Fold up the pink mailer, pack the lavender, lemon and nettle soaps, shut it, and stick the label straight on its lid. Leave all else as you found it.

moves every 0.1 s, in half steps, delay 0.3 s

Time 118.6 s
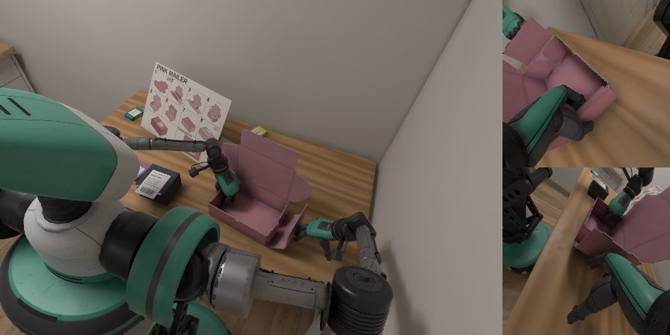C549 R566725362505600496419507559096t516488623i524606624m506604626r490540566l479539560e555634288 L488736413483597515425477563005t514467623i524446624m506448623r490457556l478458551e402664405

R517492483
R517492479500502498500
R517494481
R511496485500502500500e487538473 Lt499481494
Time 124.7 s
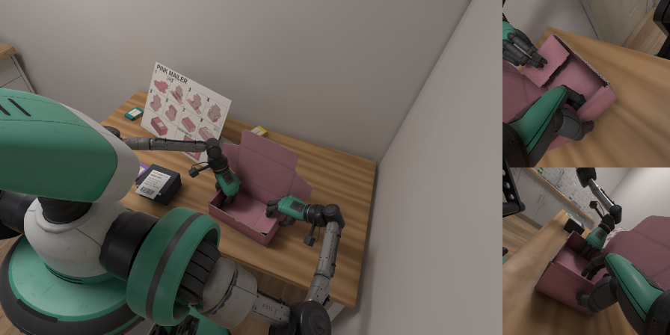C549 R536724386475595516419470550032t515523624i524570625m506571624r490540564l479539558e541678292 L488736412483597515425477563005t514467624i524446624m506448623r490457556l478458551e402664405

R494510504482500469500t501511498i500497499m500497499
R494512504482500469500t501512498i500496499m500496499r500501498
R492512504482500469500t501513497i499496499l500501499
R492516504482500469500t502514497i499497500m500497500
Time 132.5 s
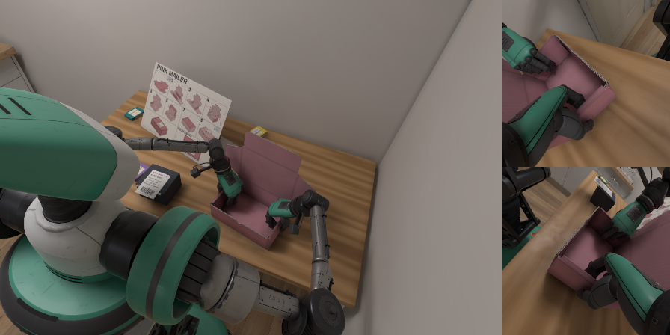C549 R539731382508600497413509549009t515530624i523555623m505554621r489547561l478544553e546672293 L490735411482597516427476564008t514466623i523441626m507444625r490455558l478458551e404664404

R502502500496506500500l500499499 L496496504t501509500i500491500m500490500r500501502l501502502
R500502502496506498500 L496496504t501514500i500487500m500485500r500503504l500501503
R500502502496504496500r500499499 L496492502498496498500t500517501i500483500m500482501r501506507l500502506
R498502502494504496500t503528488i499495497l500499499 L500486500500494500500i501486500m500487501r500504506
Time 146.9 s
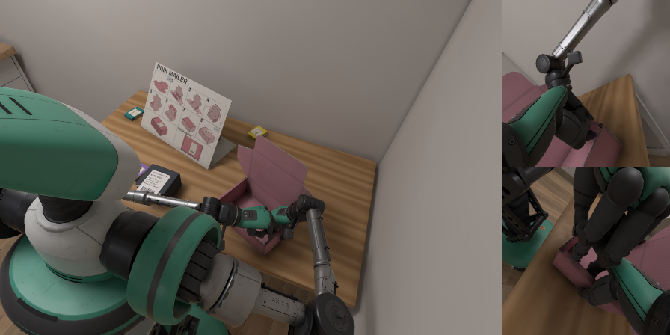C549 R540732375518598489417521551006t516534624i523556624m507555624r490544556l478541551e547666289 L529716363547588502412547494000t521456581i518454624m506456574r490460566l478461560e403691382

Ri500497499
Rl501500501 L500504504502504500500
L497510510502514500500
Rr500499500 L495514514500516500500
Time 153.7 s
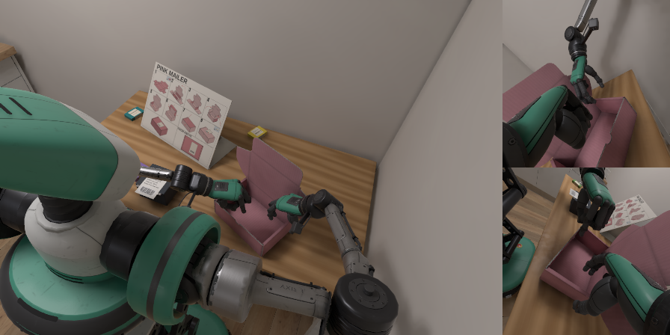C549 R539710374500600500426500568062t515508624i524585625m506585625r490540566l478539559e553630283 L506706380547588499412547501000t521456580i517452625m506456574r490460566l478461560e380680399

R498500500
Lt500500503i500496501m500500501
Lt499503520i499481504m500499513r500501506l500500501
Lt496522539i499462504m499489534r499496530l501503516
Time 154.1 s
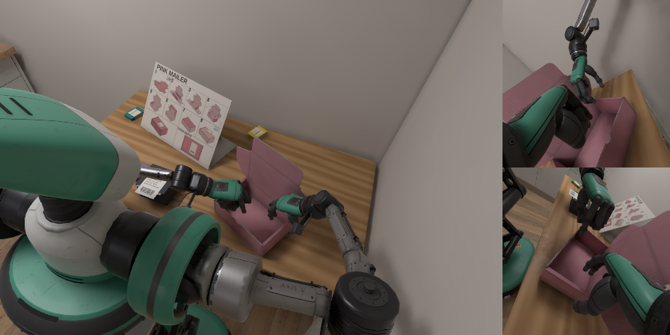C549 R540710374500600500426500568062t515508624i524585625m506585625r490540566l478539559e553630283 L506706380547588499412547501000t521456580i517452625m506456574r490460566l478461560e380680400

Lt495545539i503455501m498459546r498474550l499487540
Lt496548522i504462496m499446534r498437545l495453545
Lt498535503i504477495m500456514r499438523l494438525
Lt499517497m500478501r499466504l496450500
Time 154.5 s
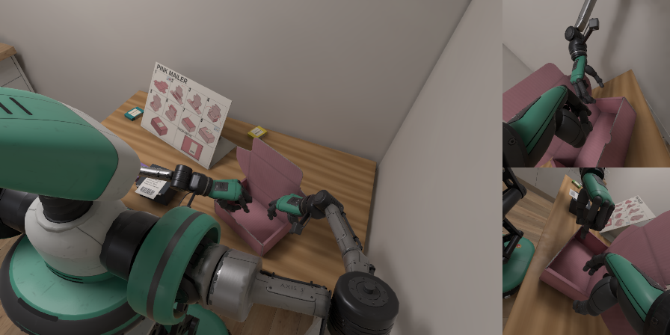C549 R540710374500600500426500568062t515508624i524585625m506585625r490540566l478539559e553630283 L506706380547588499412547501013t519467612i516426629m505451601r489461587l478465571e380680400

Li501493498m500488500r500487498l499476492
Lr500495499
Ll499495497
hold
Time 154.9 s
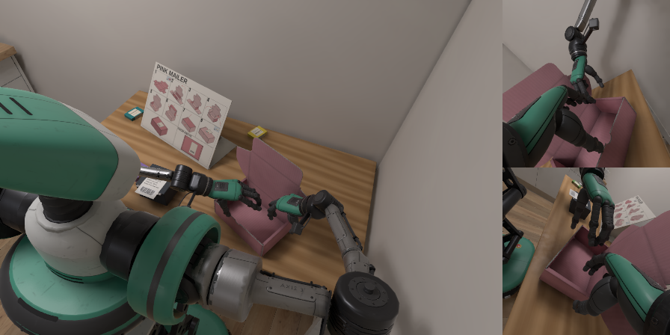C549 R540710374500600500426500568062t515508624i524585625m506585625r490540566l478539559e553630283 L506706380547588499412547501096t515511623i521399626m504399625r488398622l472402605e380680400

R497482484 L477500511500494504500
R494456458 L443498525500484508500
R499432446 L418498536499476510500
R510414457e466430460 L407498547499472512500
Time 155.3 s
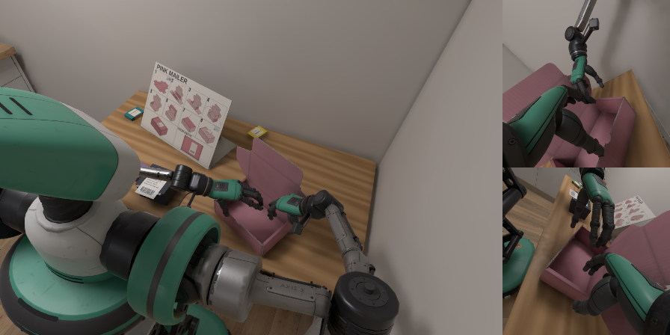C549 R539710374500600500426500568062t515508624i524585625m506585625r490540566l478539559e553626284 L506706380547588499412547501096t515512623i521394624m504394625r488393622l472399604e379680399

R525404475e474472457 L407500557499470514500
R538400496e484492469 L412500565497470514500
R546402509e495502486 L418502570495472514500e432468500
R547400515e502514492 L418500574495472514500
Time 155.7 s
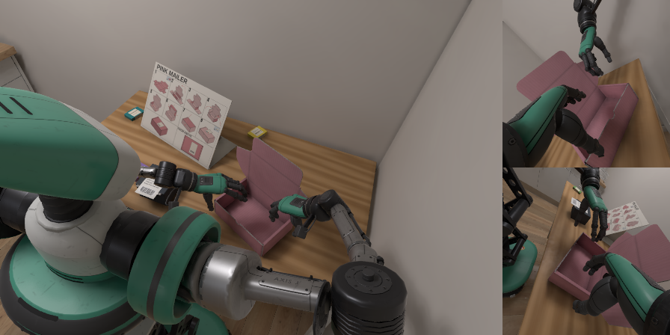C549 R541694364500600501427500568062t515508624i524585625m506585625r490540566l478539559e546609276 L488706389539592506410540485096t515512623i521394624m504394625r488393622l472399604e363679397

R545398515 L416498575495472514500
R543400510 L414498573495472514500
R543400510e517528519 L414498571495472514500
R545400513e523536527 L414498567493472512500
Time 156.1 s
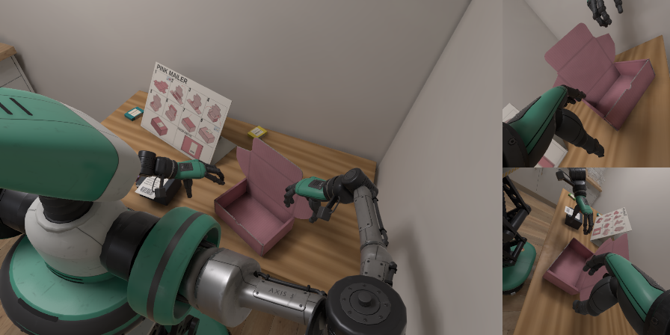C549 R550673365500600501427499568062t515508624i524585625m506585625r490540566l478539559e546611273 L470706404529595510412530465096t515512623i521394624m504394625r488393622l472399604e348672396

R541412510e518518533 L414496565493472512500
R524450505e507498520 L410496565493474512500
Re502496508 L407498559491474512500
L403498555491472510500
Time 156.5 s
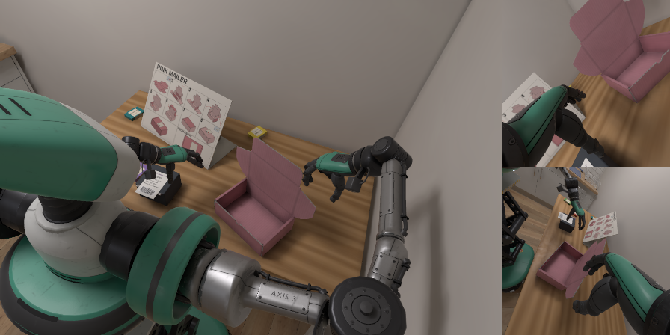C549 R559651368500600501427499568062t515508624i524585625m506585625r490540566l478539559e549616279 L451706419518598511419521446096t515512623i521394624m504394625r488393622l472399604e336664393

L401502549491472510500
L399508545491474510500
L400514543489474509500
L400522539489472509500
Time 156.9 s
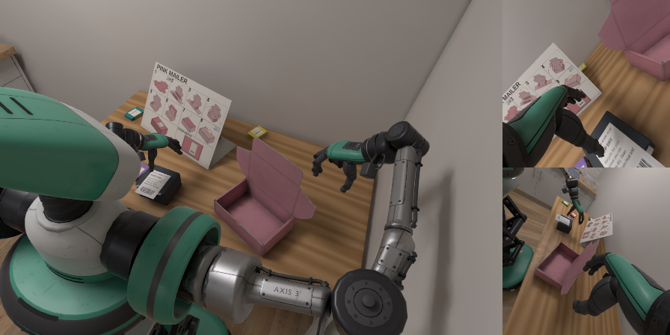C549 R561647368500600500427500568062t515508624i524585625m506585625r490540566l478539559e550615279 L430705432508599508430511429096t515512623i521394624m504394625r488393622l472399604e326654388

L410526531492476508500
L449516517496486504500
L486506505
hold
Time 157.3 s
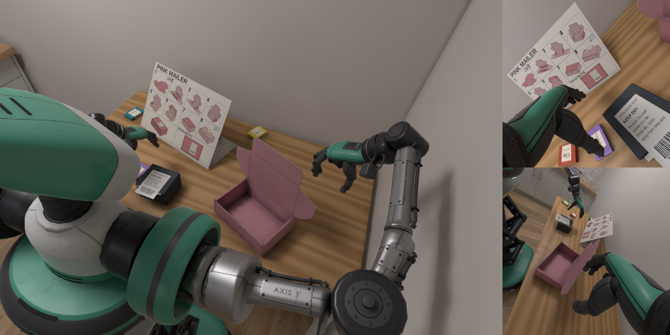C549 R561648368500600500427500568062t515508624i524585625m506585625r490540566l478539559e550615279 L408709440501600501445501416096t515512623i521394624m504394625r488393622l472399604e319646381

L502500500
L498512500
L490554501500498500500
L484594503
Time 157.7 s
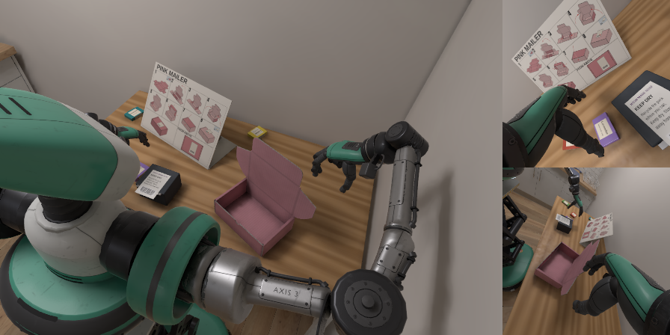C549 R561648368500600500427500568062t515508624i524585625m506585625r490540566l478539559e549615279 L404711441500600500449500414096t515512623i521394624m504394625r488393622l472399604e318646380

L488606501500498500500
L494596502
L498572500e514526509
L498544500
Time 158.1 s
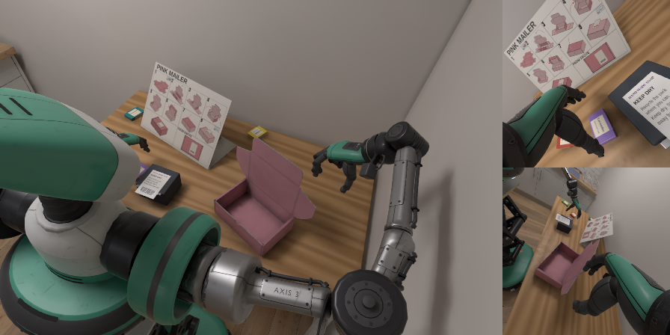C549 R561648368500600500427500568062t515508624i524585625m506585625r490540566l478539559e549615279 L402724442500600500449500414096t515512623i521394624m504394625r488393622l472399604e320651381

L500518500
hold
hold
hold
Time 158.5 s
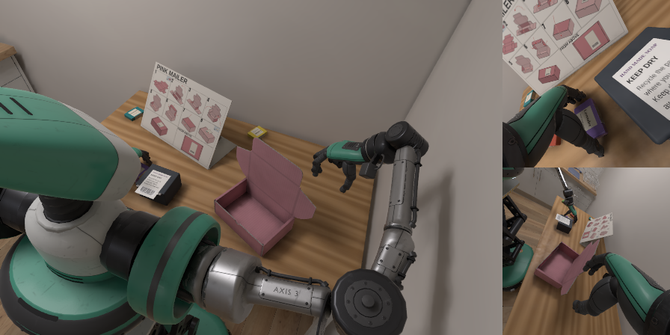C549 R561648368500600500427500568062t515508624i524585625m506585625r490540566l478539559e550615279 L401738442500600500450500414096t515512623i521394624m504394625r488393622l472399604e322655382

Lt500496501i500504501m500505500r500504500l500504502
Lt500495501i500505501m500506500r500505500l500505503
Lt500494501i500505501r500505500l500505503
Lt500493500i500506500m500506500r500505500l500504502
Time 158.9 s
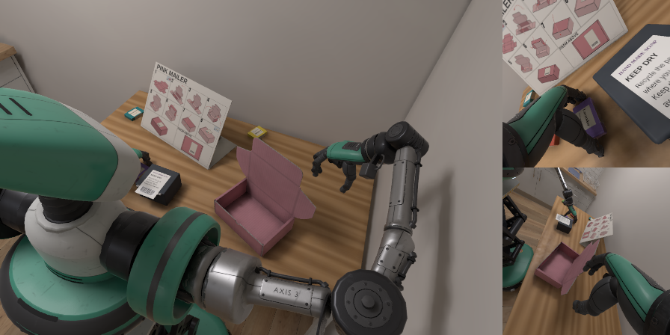C549 R561648368500600500427500568062t515508624i524585625m506585625r490540566l478539559e550615279 L401738442500600500450500414096t515511623i521396625m504394625r488394622l473400605e321655382

Lt500494500m500506500r500505500l500504502
Lt500494500i500504499m500506500r500505500l500505502
Lt500493500i500505500m500506501r500505500l500505501
Lt500493500i500506500m500506501r500505500l500505501
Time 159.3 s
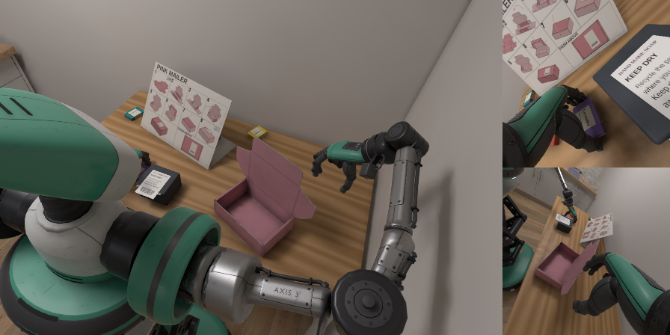C549 R561648368500600500427500568062t515508624i524585625m506585625r490540566l478539559e550615279 L401738442500600500450500414086t515503624i521404625m504400625r488402622l473407608e321655382

Lt500497500i500507500m500506500r500505500l500504500
Lt500499500i500501500r499500500l500504500
Lm500505500r500499500l500504500
Lm500506501l500504500
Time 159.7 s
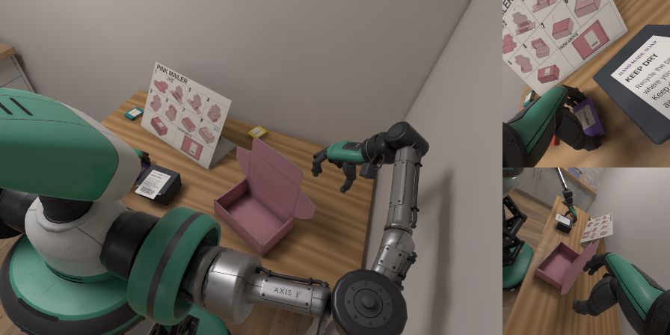C549 R561648368500600500427500568062t515508624i524585625m506585625r490540566l478539559e550615279 L402738442500600500450500414078t515499624i521408625m504404625r488407622l473414609e321655382

Ll500504500
Lt500495501i500503501m500501501l500494500
Lt500490501i500506501m500502500r500501500l500492500
Lt500485501i500508501m500503500
Lt500485500m500504500r500502500
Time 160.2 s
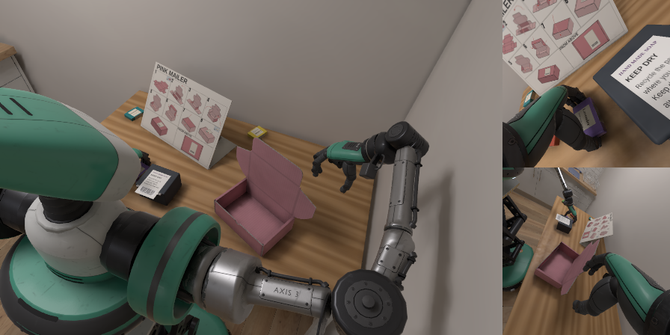C549 R561648368500600500427500568062t515508624i524585625m506585625r490540566l478539559e550615279 L402738442500600500450500414078t516500624i521407625m504407625r488406622l472418610e321655382

Li500508500
Lm500505500
hold
hold
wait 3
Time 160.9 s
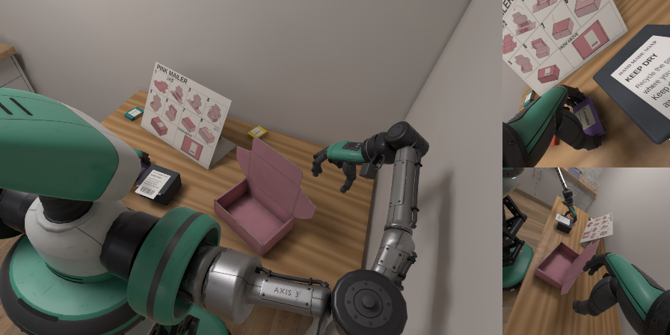C549 R561648368500600500427500568062t515508624i524585625m506585625r490540566l478539559e550615279 L401738442500600500450500414076t515498624i521408625m504407625r488407621l473412609e321655382

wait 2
L500496500
L500478500
L502452500
L506420500
L520404497498502500500
L548406493500504500500
L575422486500506500500
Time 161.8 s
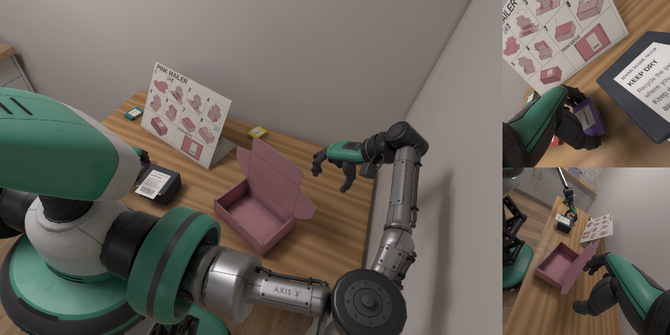C549 R561648368500600500427500568062t515508624i524585625m506585625r490540566l478539559e549615279 L402731442500600500450500414076t516498624i521408625m504407625r488407621l473412609e320651381

L591438481500506500500
L597450475500506500500
L600464469500506500500
L600476463500508500500e573538550
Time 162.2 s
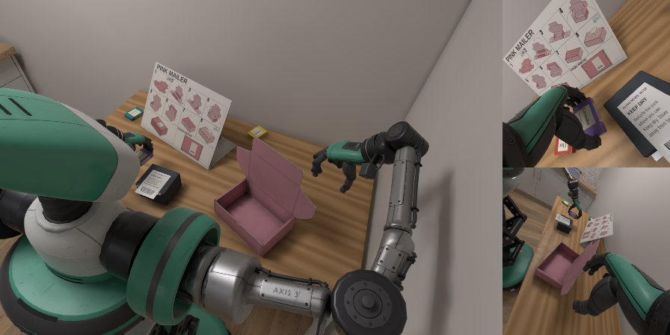C549 R561648368500600500427500568062t515508624i524585625m506585625r490540566l478539559e549615279 L413713440500600500447500415076t516498624i521408625m504407625r488407621l473412609e324653387

L602488460500508500500e580536546
L603498456500508500500
L601504453500506500500
L599508451500506498500
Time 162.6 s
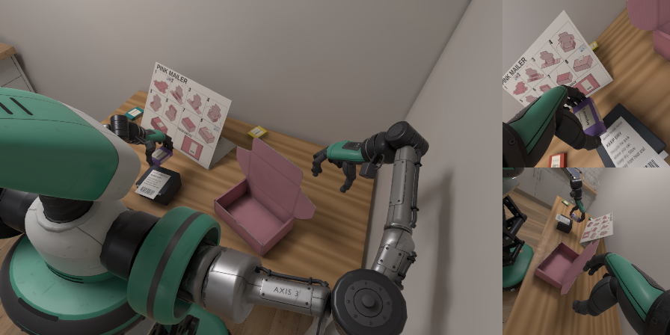C549 R561648368500600500427500568062t515508624i524585625m506585625r490540566l478539559e549615279 L435706433500600500443500418075t516498624i521408625m504407625r488407621l473412609e340662397

L597508449500506498500
L597506447500508500500e595524517
L597502445500508500500e597516513
L597500445500506498500e598514505
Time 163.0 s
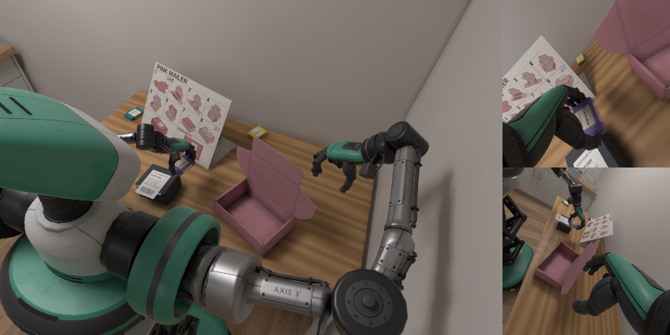C549 R561648368500600500427500568062t515508624i524585625m506585625r490540566l478539559e549615279 L457707423500600500439500421075t516498624i521408625m504407625r488407621l473412609e359670402

L597494445500506498500
L597492445500506500500
L597490447500506500500
L597490449500506498500
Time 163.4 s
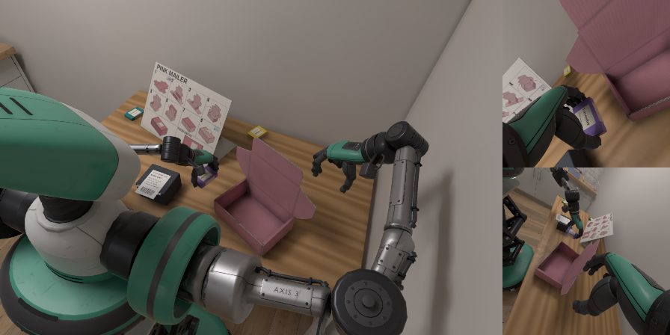C549 R561648368500600500427500568062t515508624i524585625m506585625r490540566l478539559e549615279 L478708411500600499435499424075t516498624i521408625m504407625r488407621l473412609e381673404

L599490449500506498500e597488477
L599492449500506498500e597474475
L601498449500506498500e593454479
L587502457e581446482
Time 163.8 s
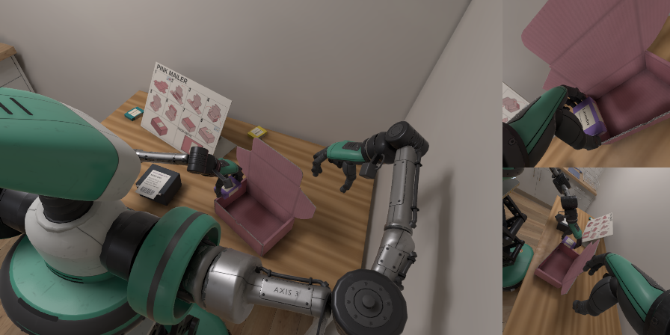C549 R561648368500600500427500568062t515508624i524585625m506585625r490540566l478539559e549615279 L499707400500600499432499427075t516498624i521408625m504407625r488407621l473412609e403673400

L549502477502502498500e547466491
L514500495
hold
hold
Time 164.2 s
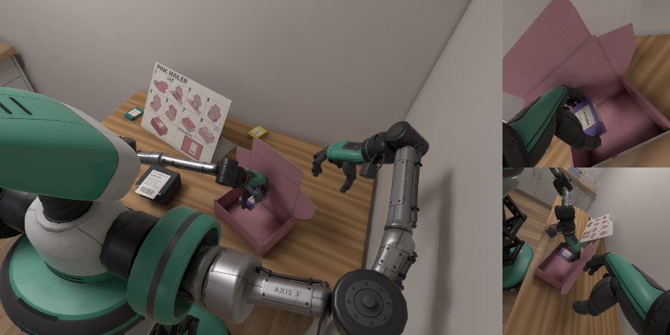C549 R561648368500600500427500568062t515508624i524585625m506585625r490540566l478539559e550615279 L519706391500600500429499429075t516498624i521408625m504407625r488407621l473412609e419664396

hold
L498548504e494506500
L496594508e490522493
L496614508e491536485
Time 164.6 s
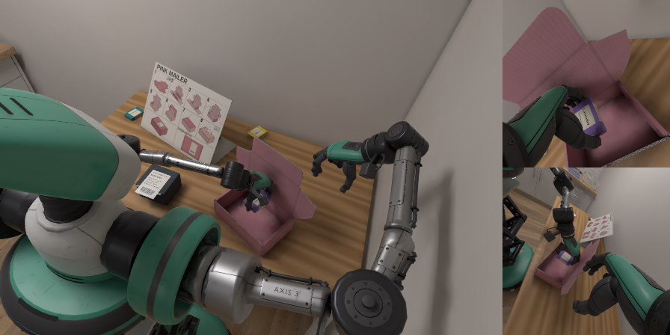C549 R561648368500600500427500568062t515508624i524585625m506585625r490540566l478539559e549616279 L519706391500600500429500429075t516498624i521408625m504407625r488407621l473412609e419664396

L498608502
L498580498
L498550498500500500500
L500530500
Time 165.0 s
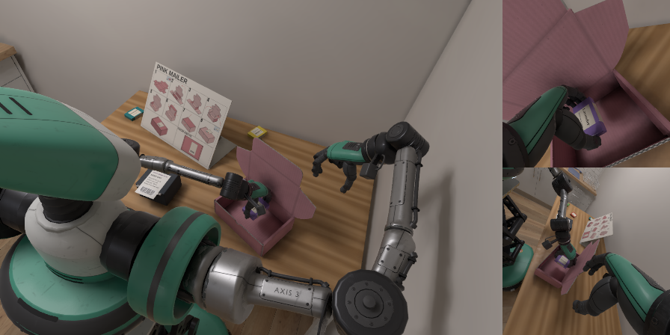C549 R561648368500600500427500568062t515508624i524585625m506585625r490540566l478539559e550615279 L518725392500600500429500429075t516498624i521408625m504407625r488407621l473412609e417670393

L500524500
hold
L500504500
hold
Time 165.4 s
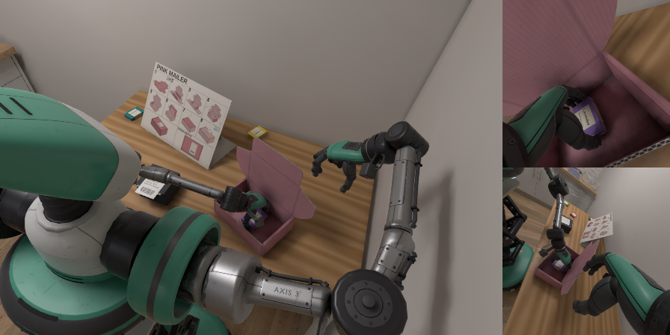C549 R561648368500600500427500568062t515508624i524585625m506585625r490540566l478539559e549615279 L518736392500600500429500430075t516498624i521408625m504407625r488407621l473412609e418674391

hold
Lt500490501i500506501m500503500
Lt500497500i500502500m500501500r500501500
Lt500501500i500499500m500499500r500499500
Lt500501500r500498500l500498500
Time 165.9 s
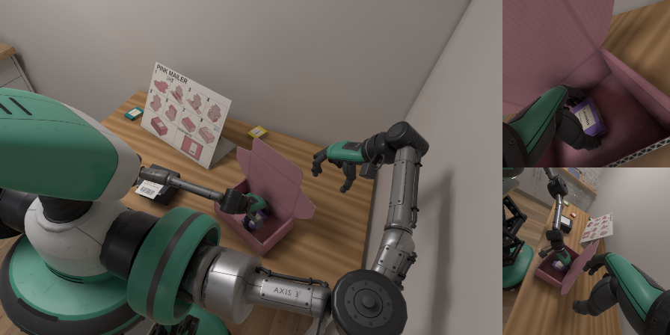C549 R561648368500600500427500568062t515508624i524585625m506585625r490540566l478539559e549615279 L518737392500600500429500430076t515498624i521408625m504407625r488407621l473412609e418674391

Lt500501500i500498500m500498500r500497500l500498499
Lt500502500i500497500m500497500r500497500l500497499
Lt500505500i500494500m500493500r500495500l500493497
Li500496500m500493500r500497500l499490496
Lm500494500
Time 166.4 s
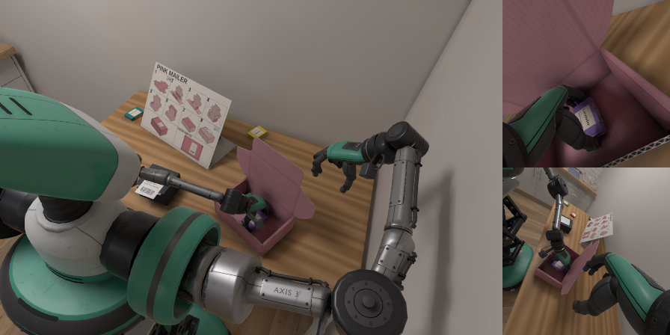C549 R561648368500600500427500568062t515508624i524585625m506585625r490540566l478539559e549615279 L518737392500600500429500429080t515501624i521406625m504406625r488404621l473412609e418674391

Lm500496500
hold
Lt500499500
L500494500m500500501l500498499
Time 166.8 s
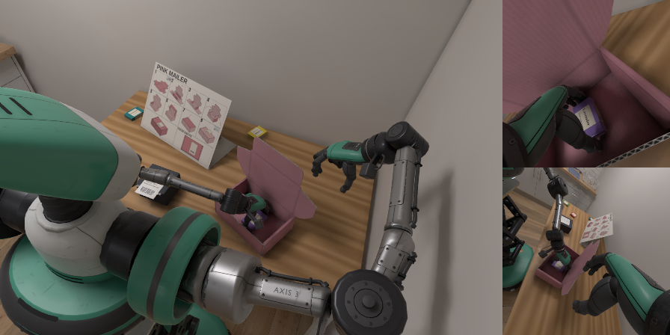C549 R561648368500600500427500568062t515508624i524585625m506585625r490540566l478539559e550615279 L518737392500600500429500429091t515505624i521401625m504399625r488401622l472404607e418674391

L500468500i500501500
L498436500m500503500e499474520
L498408500m500504499e499464526
L494396500e497462526
